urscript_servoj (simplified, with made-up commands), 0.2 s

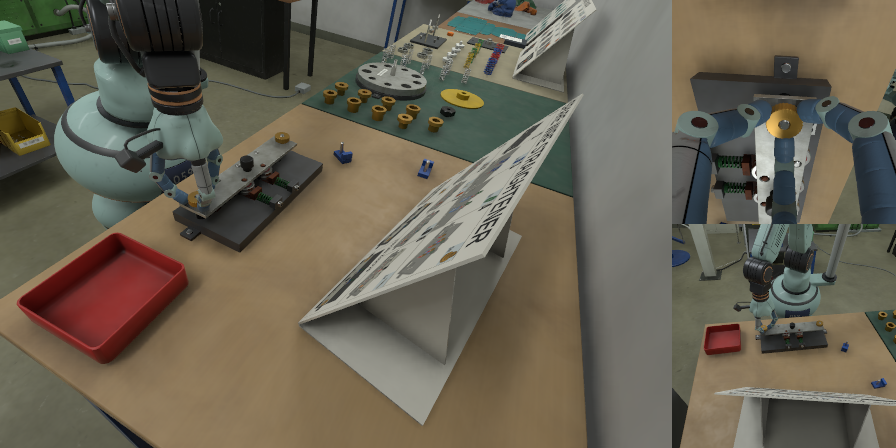R joints 33 6 122 8 44 168, 303 -201 63, 0 1 -100, -90 44 1, 25, tips 0 -20 147, 18 10 146, -18 11 146. Torso joints 224. Base. Camera 650 -495 423, -26 68 -68, 88 45 12
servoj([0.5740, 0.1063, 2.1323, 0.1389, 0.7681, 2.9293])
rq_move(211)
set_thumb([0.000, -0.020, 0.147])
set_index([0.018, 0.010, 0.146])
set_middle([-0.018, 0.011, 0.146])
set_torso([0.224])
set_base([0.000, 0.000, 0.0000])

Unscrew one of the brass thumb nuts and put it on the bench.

servoj([0.5740, 0.1041, 2.1317, 0.1382, 0.7708, 2.9039])
rq_move(239)
set_thumb([0.000, -0.002, 0.137])
set_index([-0.004, -0.002, 0.134])
set_middle([0.003, -0.002, 0.134])
set_base([0.000, 0.000, -0.0001])
